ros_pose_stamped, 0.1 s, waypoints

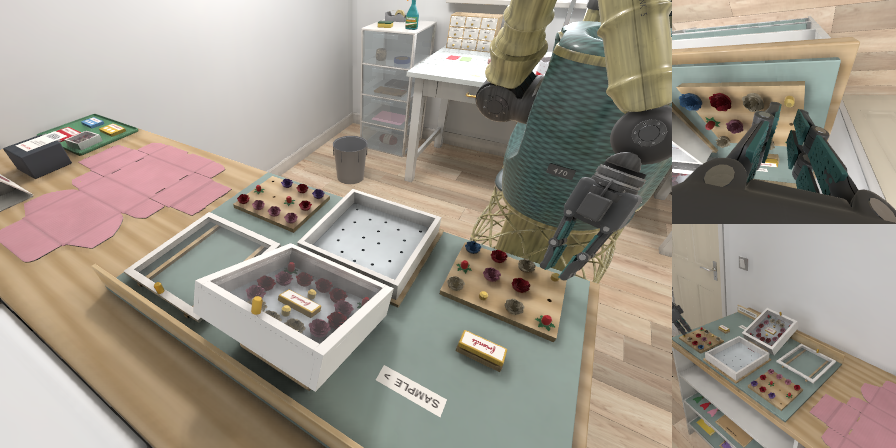R 564 95 74, 41 -8 -91, 19 98 0, 20. Base. Camera 1130 94 528, -56 -53 -64, -67 74 -4
pose: {position: {x: 0.5639, y: 0.0948, z: 0.0739}, orientation: {x: 0.092, y: 0.973, z: -0.019, w: 0.213}}
gripper: {position: 0.0205}
base: {forward: 0.0000, left: 0.0000, turn_left: 0.000}

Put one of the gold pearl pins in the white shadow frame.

pose: {position: {x: 0.5648, y: 0.0944, z: 0.0547}, orientation: {x: 0.091, y: 0.973, z: -0.019, w: 0.213}}
